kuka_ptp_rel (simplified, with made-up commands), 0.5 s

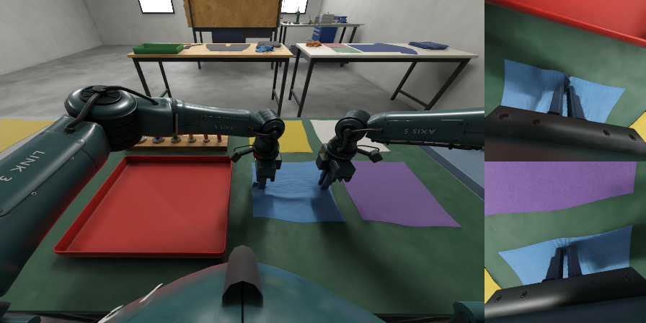R joints 108 49 -124 103 -82 69 -42, 455 -255 14, -1 0 -100, -100 0 1, 9. L joints 95 1 -106 77 -81 76 164, 457 -60 14, 0 0 -100, 100 0 0, 9. Torso joints 317. Base. Head 0 43. Camera 112 0 431, 73 0 -68, 0 -100 0

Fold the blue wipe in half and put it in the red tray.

R: PTP_REL {A1 0.02, A2 0.16, A3 -0.03, A4 0.08, A5 -0.08, A6 -0.01, A7 -0.08}
R: GRIP(0.0)
L: PTP_REL {A1 0.04, A2 0.02, A3 -0.03, A4 0.14, A5 -0.10, A6 -0.06, A7 0.14}
L: GRIP(2.7)
